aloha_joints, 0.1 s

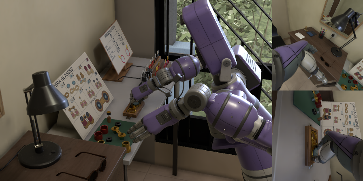R joints 77 76 -68 113 34 -39 4, 543 -350 30, 41 -44 -80, 73 68 0, 16, tips 14 26 125, 15 69 126, 6 44 68, -10 41 61. L joints 101 138 -36 133 123 -61 80, 296 363 382, 48 -57 -67, -62 -76 20, 96, tips 15 12 123, 21 -106 124, 4 -106 125, -13 -107 122. Torso joints 410. Base. Camera -33 1544 1169, 26 -84 -48, -96 -28 -2
[1.770, 2.412, -0.636, 2.317, 2.150, -1.071, 1.393, 1.00, 0.015, 0.012, 0.123, 0.021, -0.106, 0.124, 0.004, -0.106, 0.125, -0.013, -0.107, 0.122, 1.346, 1.327, -1.185, 1.971, 0.587, -0.685, 0.078, 0.17, 0.014, 0.026, 0.125, 0.015, 0.069, 0.126, 0.006, 0.044, 0.068, -0.010, 0.041, 0.061, 0.410, 0.000, 0.000, 0.000]

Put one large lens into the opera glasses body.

[1.770, 2.412, -0.636, 2.317, 2.150, -1.071, 1.393, 1.00, 0.015, 0.012, 0.123, 0.021, -0.106, 0.124, 0.004, -0.106, 0.125, -0.013, -0.107, 0.122, 1.348, 1.327, -1.185, 1.971, 0.590, -0.687, 0.076, 0.01, 0.016, 0.030, 0.124, 0.016, 0.065, 0.125, 0.006, 0.044, 0.068, -0.010, 0.041, 0.061, 0.410, 0.000, 0.000, 0.000]
